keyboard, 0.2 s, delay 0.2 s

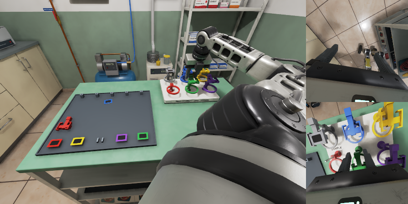R 202 306 584, -3 95 31, 100 0 7, 37. L -517 217 -160, 0 100 0, 57 0 82, 110. Base. Head -55 40. Camera 1285, 0 64 77, 100 0 0

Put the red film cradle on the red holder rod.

R> r8 s2 x1
